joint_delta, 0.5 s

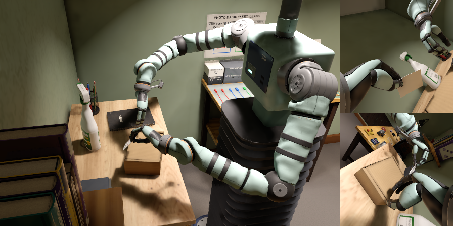R joints 58 46 -61 92 -115 60 129, 497 -86 118, 20 -4 -98, 13 99 -2, 26, tips 13 20 104, 17 58 106, 4 59 105. L joints 17 27 -25 103 40 -16 -4, 528 89 157, 68 -42 -60, -46 39 -80, 0, tips 13 -35 104, 17 -44 104, 3 -43 105. Torso joints 425. Base. Camera 549 881 773, -15 -83 -54, -98 17 1

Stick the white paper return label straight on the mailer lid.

R500500500500500499500500t500499500i500500500m500500500 L537510412521507493513500t500488495i500505498m500505498
